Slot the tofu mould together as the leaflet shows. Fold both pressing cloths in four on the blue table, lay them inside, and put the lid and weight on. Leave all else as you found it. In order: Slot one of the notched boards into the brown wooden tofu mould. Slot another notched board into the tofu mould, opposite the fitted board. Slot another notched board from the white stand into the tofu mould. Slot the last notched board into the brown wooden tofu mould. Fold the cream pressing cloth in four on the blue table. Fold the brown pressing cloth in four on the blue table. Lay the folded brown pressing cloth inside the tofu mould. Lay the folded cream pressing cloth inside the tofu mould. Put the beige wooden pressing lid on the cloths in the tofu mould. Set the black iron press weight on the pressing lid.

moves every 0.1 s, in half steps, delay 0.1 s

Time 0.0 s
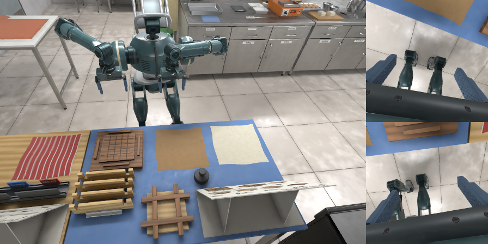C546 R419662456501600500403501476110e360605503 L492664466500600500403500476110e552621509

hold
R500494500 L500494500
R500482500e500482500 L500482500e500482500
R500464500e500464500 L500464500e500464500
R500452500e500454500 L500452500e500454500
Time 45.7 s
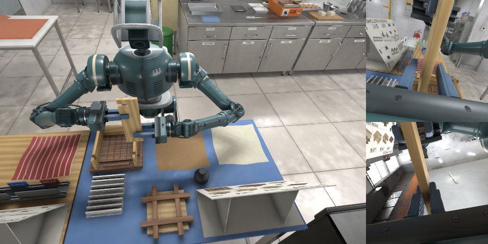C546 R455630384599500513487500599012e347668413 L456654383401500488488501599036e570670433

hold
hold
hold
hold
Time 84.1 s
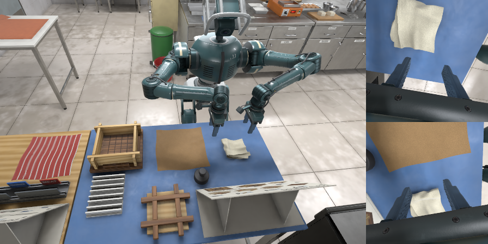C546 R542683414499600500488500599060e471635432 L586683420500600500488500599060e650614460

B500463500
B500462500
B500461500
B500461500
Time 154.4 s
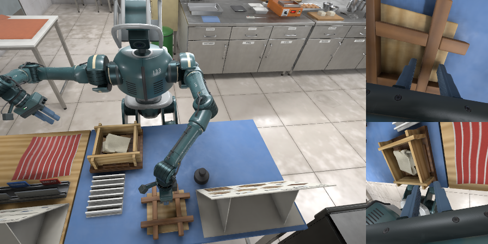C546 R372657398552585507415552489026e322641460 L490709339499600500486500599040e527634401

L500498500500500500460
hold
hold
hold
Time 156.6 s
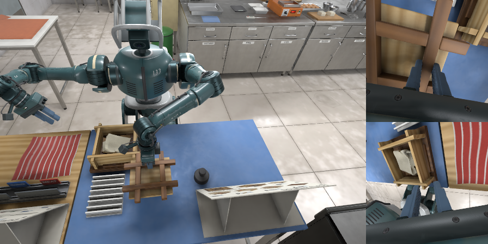C546 R372657398552585507415552489026e322641460 L472678362500600500486500599020e530610408

L438496581e475476506
L436496580e468478505
L436498580e462478506
L438498581e457478506
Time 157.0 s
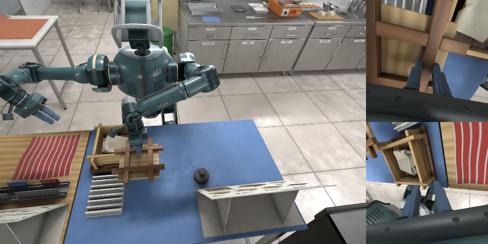C546 R372657398552585507415552489026e322641460 L458678380500600500486500599020e525605409

L439496576e455480508
L451496561e461486507
L465498544e471490505
L484498523
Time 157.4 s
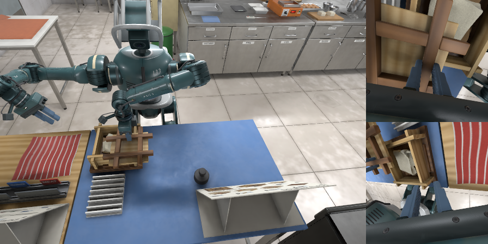C546 R372657398552585507415552489026e322641460 L445677395500600500486500599020e516601411

R500500500
hold
hold
L488500508
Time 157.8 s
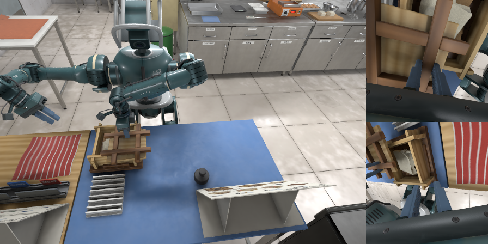C546 R372657398552585507415552489026e322641460 L443677398500600500486499599020e514600411

L474504520
L458508533498502499500
L446510542
L441510548
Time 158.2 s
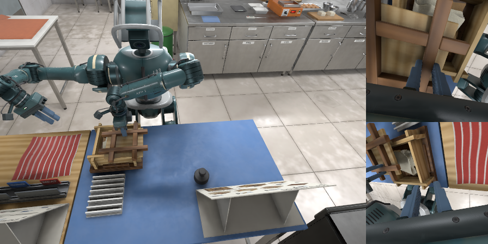C546 R372657398552585507415552489026e322641460 L438679402500600500486500599020e509601411

L442512546e440500511
L454514538e450500511
L469516526e464504507
L484518513e479508501
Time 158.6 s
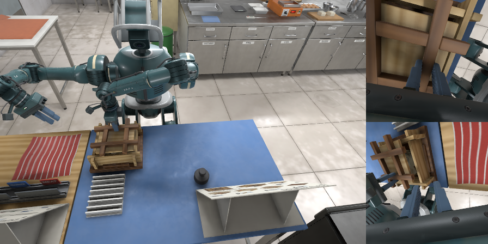C546 R372657398552585507415552489026e322641460 L426682412500600500487500599020e497601412

L495522503e488508498
L500522500e494508498
L500518500e494506498
L501514498e496504499
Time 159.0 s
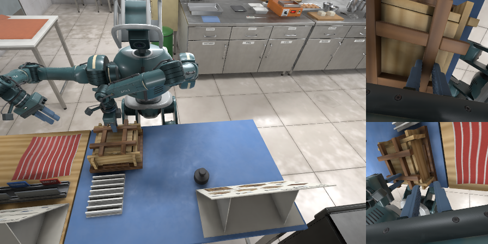C546 R372657398552585507415552489026e322641460 L424686413500600500487500599020e494603412

L501510498e496502499
Le497502500
hold
hold
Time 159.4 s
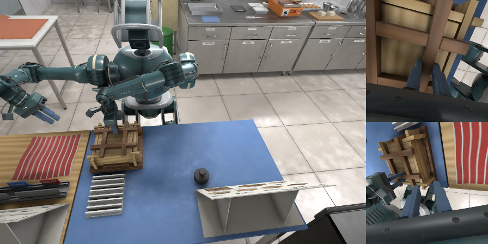C546 R372657398552585507415552489026e322641460 L424689413500600500487500599020e493604412

hold
L500502500501500498518
hold
hold
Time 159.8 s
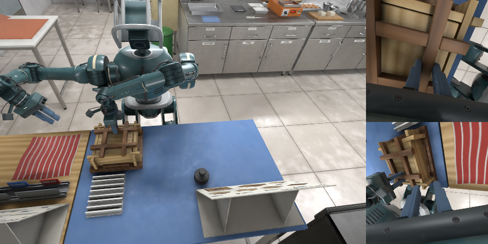C546 R372657398552585507415552489026e322641460 L424689413500600500487500599026e493604412

hold
L502498501
L500482500
L501464498500500500517
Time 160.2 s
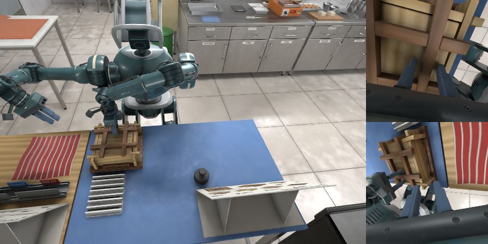C546 R372657398552585507415552489026e322641460 L424689413500600501487499599038e493605412

L513452493
L532450485e541472507
L561468472e564476500
L584490462e582488494
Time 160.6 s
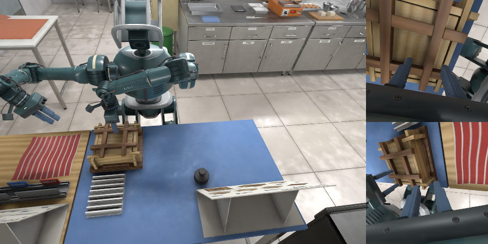C546 R372657398552585507415552489026e322641460 L429679411500600500487500599055e498600413

L596502457e593498493
L600504455e597504498
L600506455e594506504
L600506455e591508509
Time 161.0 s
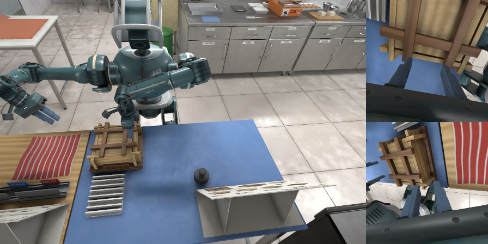C546 R372657398552585507415552489026e322641460 L450679402500600500487499599055e517599412

L600504455e590510513
L600504455e586514518
L600506455e581516521
L597506455e575516524
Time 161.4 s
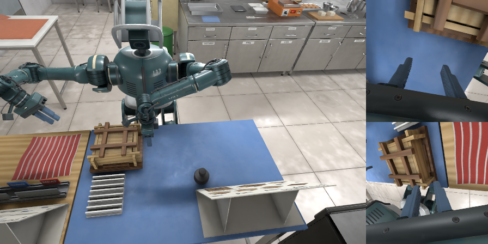C546 R372657398552585507415552489026e322641460 L471680392500600501487499599055e537602414

L600504455e571518526
L600504455e567520528
L599504454e560520528
L599506454e553522527
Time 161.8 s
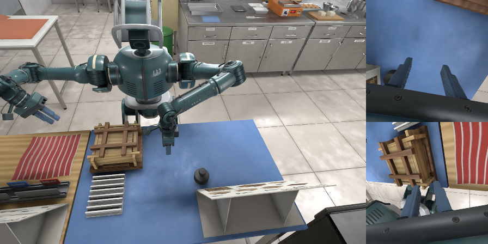C546 R372657398552585507415552489026e322641460 L493681383500600501487499599055e553606420

L599504454e547522528
L600504455e541522525
L600504455e535520523
L596506457e529520518
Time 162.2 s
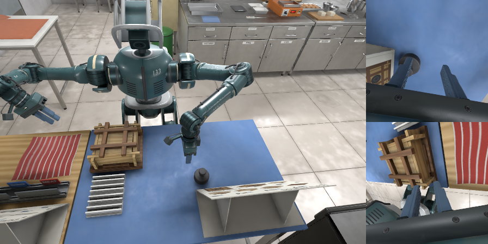C546 R372657398552585507415552489026e322641460 L514682373500600501487499599055e563611426

L577504464e520516511
L554502474e511510506
L528502487
L509502495
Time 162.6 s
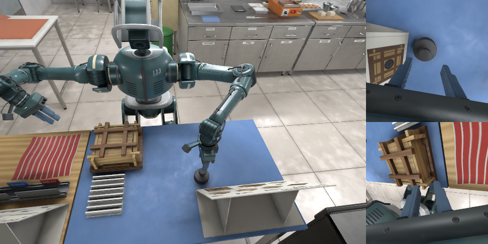C546 R372657398552585507415552489026e322641460 L530683366500600501487499599055e568614429

L500500500
hold
L500500500
L500512500
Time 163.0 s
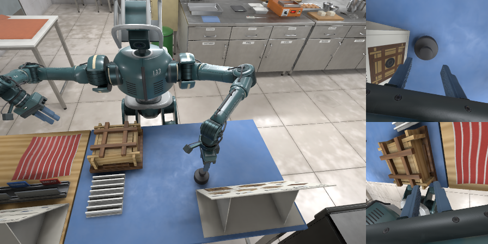C546 R372657398552585507415552489026e322641460 L530683366501600501487499599055e568615429

L500528500
L501546498
L501558498
L501562498e499520489
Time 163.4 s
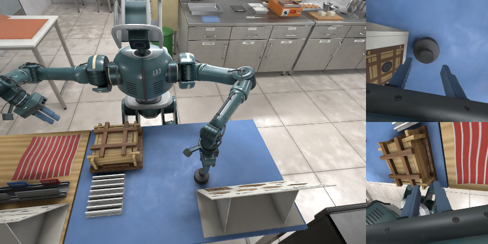C546 R372657398552585507415552489026e322641460 L530690366501600501487499599055e568617428

L500554500
L500540500
L500528500
L500512500
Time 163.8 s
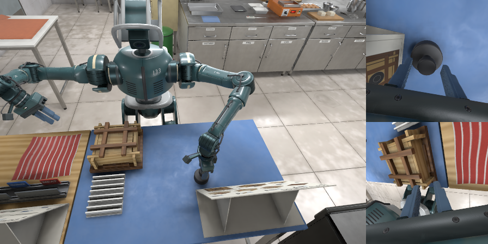C546 R372657398552585507415552489026e322641460 L530701366501600501487499599055e568621426

L500504500
hold
L500500500500500500460
L500500500500500500460
L500500500500500500460
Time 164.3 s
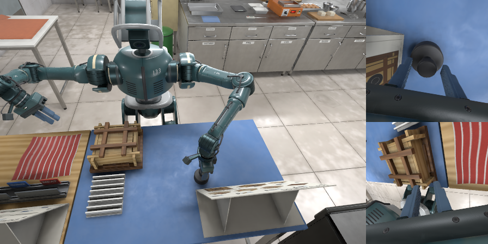C546 R372657398552585507415552489026e322641460 L530702366501600501487500599054e568622425

L500500500500500500460
L500500500500500500464
hold
L500496500
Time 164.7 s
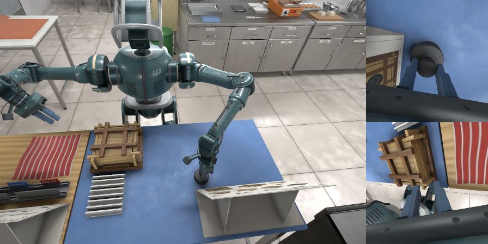C546 R372657398552585507415552489026e322641460 L530702366501600500487500599033e568622425

L500482500
L500462500
L493430499
L489402501e496458515
L485392503e492452514
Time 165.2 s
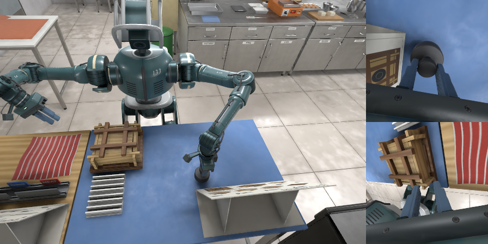C546 R372657398552585507415552489026e322641460 L530696366501600501487499599033e568620427

L479396504e490456512
L468414511e488462508
L455430515e483468502
L436454523e477472494
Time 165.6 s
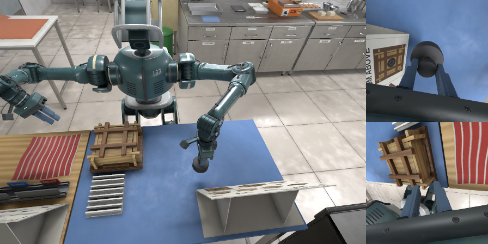C546 R372657398552585507415552489026e322641460 L526676367501600501487499599033e566611429

L421474529e470476486
L411486531e465478480
L407492533e459478477
L406494535e453478475
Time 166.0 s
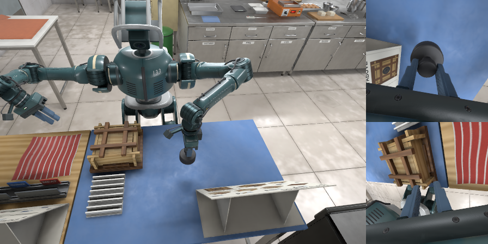C546 R372657398552585507415552489026e322641460 L509670373501600501487499599033e560606426

L404494533e449480474
L404494533e444480473
L406496535e440482475
L406494535e435482476
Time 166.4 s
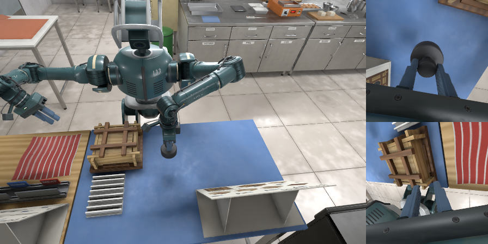C546 R372657398552585507415552489026e322641460 L489670380501600501487500599033e550602421

L404494533e431484478
L404494533e427486480
L406494535e424488483
L407494533e422490486
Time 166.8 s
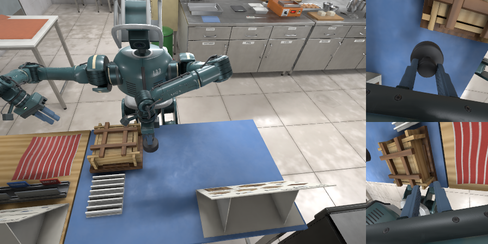C546 R372657398552585507415552489026e322641460 L468670387501600501487499599033e535599416

L406494535e419492489
L407494533e417496492
L405494532e416498496
L407494533e415500501
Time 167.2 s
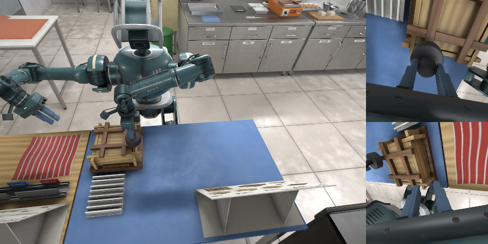C546 R372657398552585507415552489026e322641460 L448670394501600501487499599033e518597413

L410494533e417502505
L425494527e430504508
L447494519e451504507
L475494508e476502504
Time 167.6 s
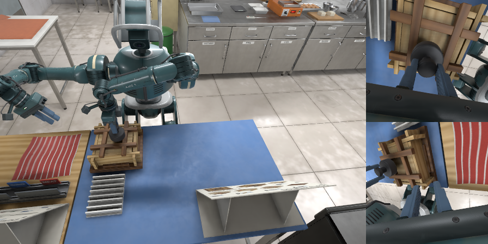C546 R372657398552585507415552489026e322641460 L429670400501600501487499599033e500598414

Le493498502
hold
hold
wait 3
L502492501
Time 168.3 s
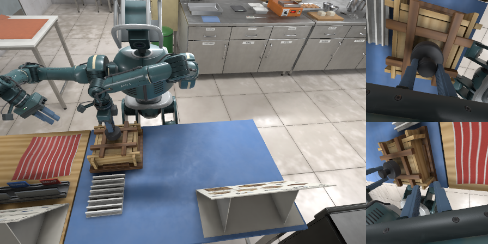C546 R372657398552585507415552489026e322641460 L426670401500600501487499599033e497598414

hold
hold
hold
L500504500
L500514500
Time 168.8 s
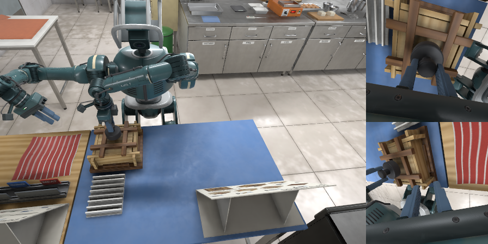C546 R372657398552585507415552489026e322641460 L426670401500600501487499599033e498598414

L502520501
L500522500
L500520500
L502516501
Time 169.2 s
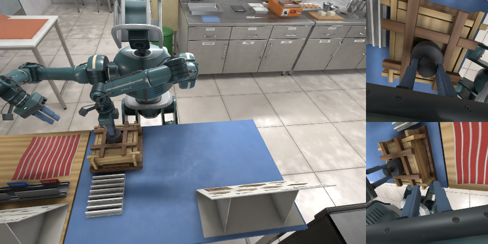C546 R372657398552585507415552489026e322641460 L426676401500600501487499599033e497600413

L502508501
L502504501
L500498500
hold
hold
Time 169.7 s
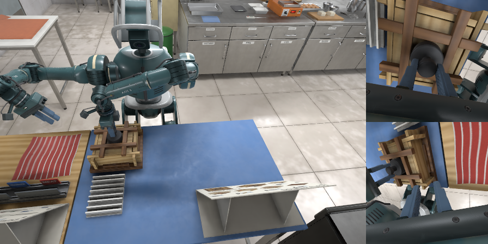C546 R372657398552585507415552489026e322641460 L426678401500600501487499599033e497602412

L500494500
hold
hold
hold
L500500500500500500522
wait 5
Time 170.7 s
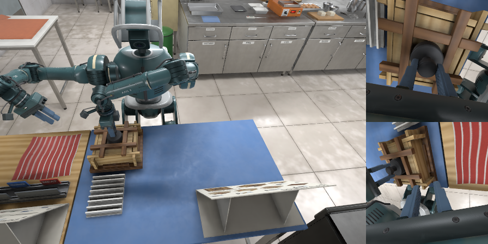C546 R372657398552585507415552489026e322641460 L426678401500600501487499599034e497602412

hold
hold
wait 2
L500496500
L500484500
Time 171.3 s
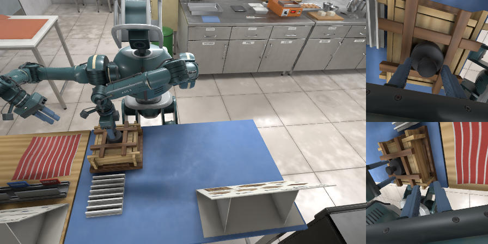C546 R372657398552585507415552489026e322641460 L426678401500600501487499599055e497602412

L502466501
L506446502
L518438507e524470514
L540446514e542466515
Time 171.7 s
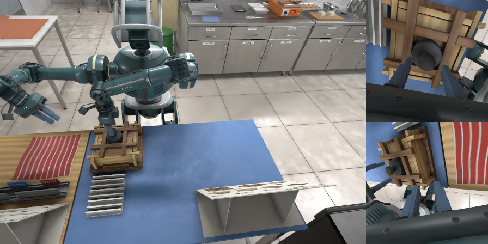C546 R372657398552585507415552489026e322641460 L427671402500600501487500599055e499600413

L561462523e563468514
L577472528e578472514
L587478532e586476518
L592480533e589480520
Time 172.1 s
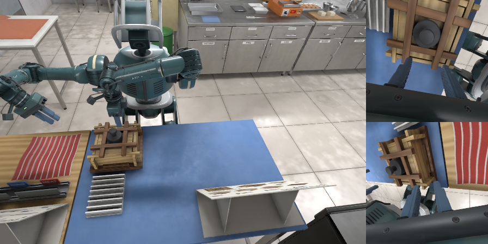C546 R372657398552585507415552489026e322641460 L438662406500600500487500599055e511593416

L591480534e588484524
L589480533e589488530
L582484529e580494531
L562488522
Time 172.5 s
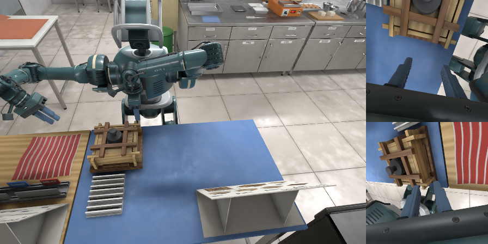C546 R372657398552585507416552489026e322641460 L457658413500600500487500599055e531589422

L539492516
L518496507
L504498501
hold
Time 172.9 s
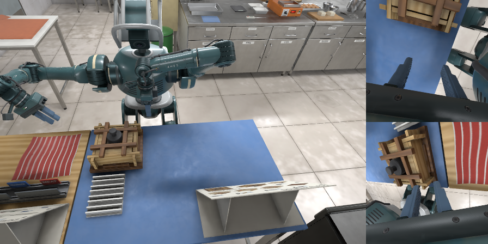C546 R372657398552585507415552489026e322641460 L467656417500600500487500599055e540589426

hold
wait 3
L498502499
hold
hold
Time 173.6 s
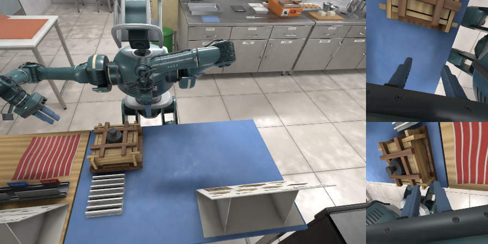C546 R372657398552585507415552489026e322641460 L467656417500600501487499599055e540589426

hold
hold
hold
hold
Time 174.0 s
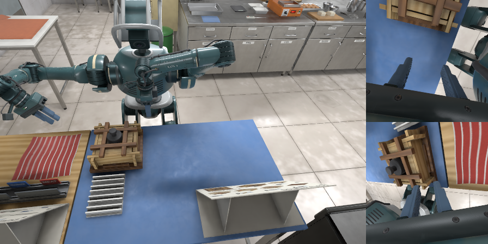C546 R372657398552585507415552489026e322641460 L467656417500600501487499599055e540589425

hold
hold
hold
hold
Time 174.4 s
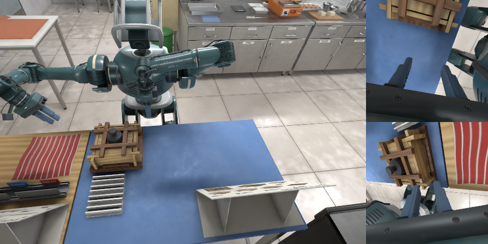C546 R372657398552585507415552489026e322641460 L467656417500600501487499599055e540589425

done
